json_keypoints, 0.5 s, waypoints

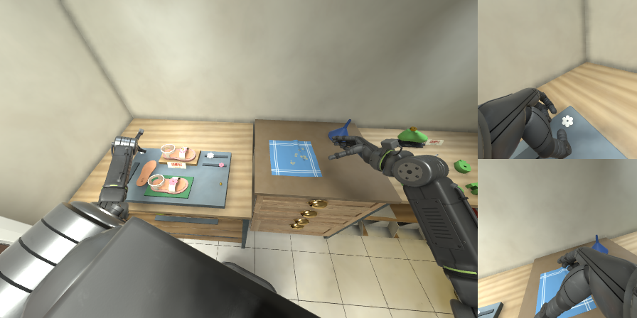R 579 -105 281, 3 84 -55, 100 -6 -5, 81, tips 13 -10 103, 18 89 104, 3 90 105, -11 90 102, -24 88 86. L 409 706 71, 44 5 -90, 13 -99 1, 18, tips 14 -18 90, 14 -61 91, 5 -36 62, -8 -33 55, -18 -33 50. Base. Camera 123 33 666, 57 26 -78, 41 -91 0
{"right": {"points": [575.9, -205.0, 346.6, 528.9, -101.5, 283.3, 629.2, -107.6, 278.7], "thumb": [12.5, -10.4, 103.3], "index": [17.7, 89.0, 104.3], "middle": [3.3, 89.6, 105.3], "ring": [-10.5, 89.9, 102.2], "little": [-23.6, 87.9, 85.8]}, "left": {"points": [356.0, 700.3, 178.8, 411.5, 687.6, 71.5, 406.7, 725.2, 71.3], "thumb": [13.5, -18.2, 90.4], "index": [14.0, -61.2, 91.3], "middle": [5.5, -36.4, 62.1], "ring": [-8.5, -33.4, 55.5], "little": [-18.2, -32.6, 49.8]}, "base": [0.0, 0.0, 0.000]}

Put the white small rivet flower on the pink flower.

{"right": {"points": [575.6, -205.9, 346.4, 528.5, -102.3, 283.3, 628.8, -108.4, 278.8]}, "left": {"points": [361.2, 716.7, 161.0, 416.7, 707.5, 53.4, 410.3, 744.4, 53.4], "thumb": [13.6, -17.6, 90.1], "index": [14.0, -60.8, 91.1], "middle": [5.5, -36.4, 62.2], "little": [-18.2, -33.2, 50.6]}, "base": [-0.1, 0.3, 0.000]}
